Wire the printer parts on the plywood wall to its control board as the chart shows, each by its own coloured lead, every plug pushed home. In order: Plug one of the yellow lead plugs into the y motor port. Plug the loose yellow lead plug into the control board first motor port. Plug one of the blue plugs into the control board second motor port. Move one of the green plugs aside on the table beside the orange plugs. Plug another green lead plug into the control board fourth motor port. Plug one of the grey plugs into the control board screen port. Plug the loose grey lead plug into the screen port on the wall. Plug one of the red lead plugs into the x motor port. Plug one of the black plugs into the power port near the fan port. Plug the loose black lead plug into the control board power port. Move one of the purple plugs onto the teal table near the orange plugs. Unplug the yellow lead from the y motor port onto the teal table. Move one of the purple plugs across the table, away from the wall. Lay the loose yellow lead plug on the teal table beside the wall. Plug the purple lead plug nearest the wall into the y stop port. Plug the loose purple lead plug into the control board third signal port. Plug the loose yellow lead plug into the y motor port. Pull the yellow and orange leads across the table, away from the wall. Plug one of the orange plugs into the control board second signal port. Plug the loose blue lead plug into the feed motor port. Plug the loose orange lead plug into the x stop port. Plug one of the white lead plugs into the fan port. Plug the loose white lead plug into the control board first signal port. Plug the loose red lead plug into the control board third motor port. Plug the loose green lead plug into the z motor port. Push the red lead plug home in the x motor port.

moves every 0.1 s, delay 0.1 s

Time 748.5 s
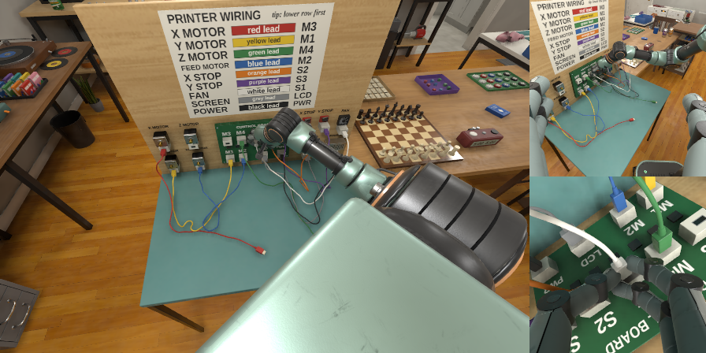C551 R495640402470577557413454516000t500494643i512515648m488501641e573610319 L412547279570529565568500427126t500575645i512426647m488426647e404487183

Rt500489500i500511499
Rt500495500i500510500m500498499
Rt500502500i500502501m500499501
Rt500506500i500498501m500501503
Ri500496501m500503504
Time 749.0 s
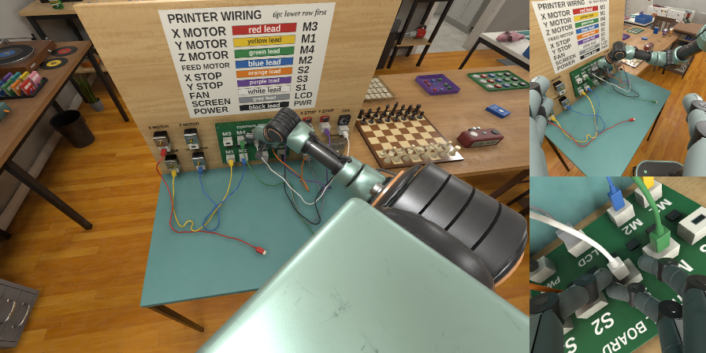C551 R495640402470576557413454516008t500486643i512528648m488496638e573610319 L412547279570529565568500427126t500575645i512426647m488426647e404487182

Rm500505505
Ri500498500m500506504
Rm500507503
Rm500507503
Rm500508502
R501499499t500491502i500495498m500524508
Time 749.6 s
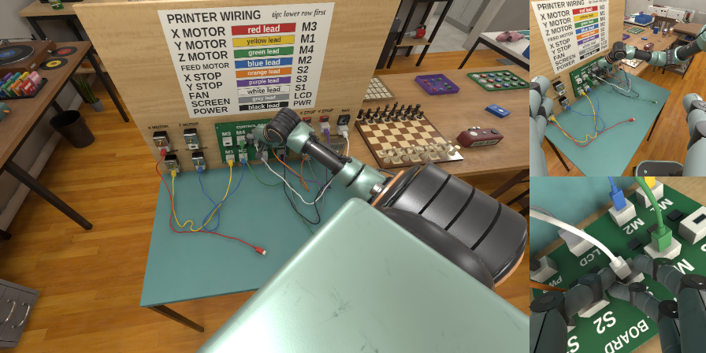C551 R495640402470576557413454516004t500489643i512524648m488498639e572610319 L412547279570529565568500427126t500575645i512426647m488426647e404487182

R503492489t500489502i500497498m500530509
R506484477501502500500m500532509
R514478463501512497500m500519504
R523477452502523493500m500501500
R530486449502529491500m500493499
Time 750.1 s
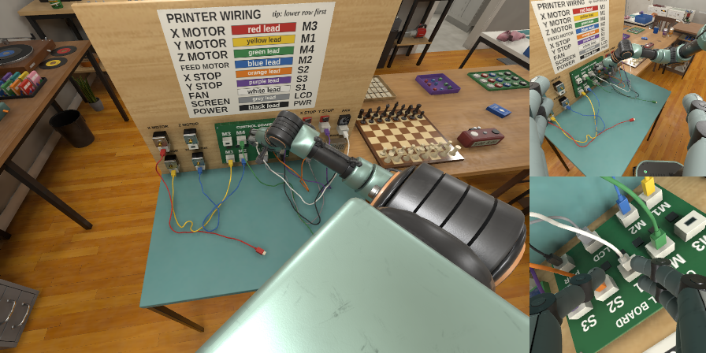C551 R499634390479576561414456525029t500479645i512520646m488529648e578607316 L412547279570529565568500427126t500575645i512426647m488426647e404487181

R535500448502532491500
R535517452500531491500m500495499
R534531455499530491500
R531540460498528491500
R528546464498526492500
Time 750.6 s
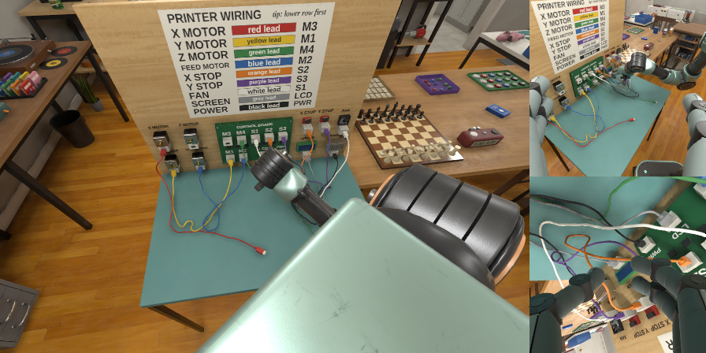C551 R517640366524576561433467566025t500478645i512521646m488521647e564625290 L412547279570529565568500427126t500575645i512426647m488426647e404487182

R525550468497526492500
R521548473496526492500
R513533483496524494500
R507518491497520495500
R503507497498512497500
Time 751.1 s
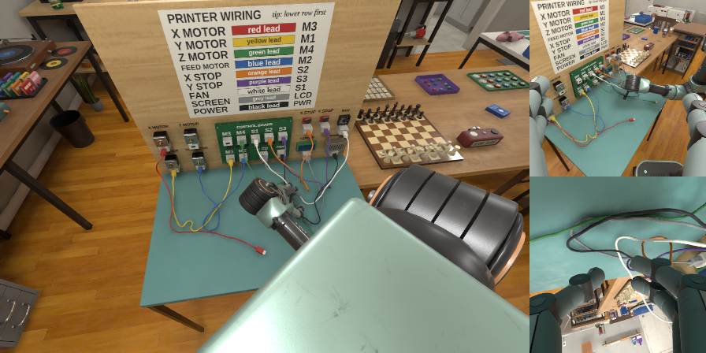C551 R528662353556573538466479591025t500478645i512521646m488521647e551630273 L412547279570529565568500427126t500575645i512426647m488426647e404487182

hold
hold
hold
hold
R500499500
